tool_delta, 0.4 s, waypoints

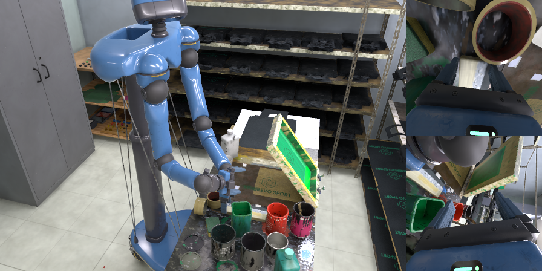R 143 982 1177, 74 39 55, 21 -91 36, 94. L 91 1226 1272, 0 100 0, 34 0 94, 71. Base. Camera 1255, -1 53 85, 100 2 0

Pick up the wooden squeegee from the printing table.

R500500500 L500500499500500500481 B500500500
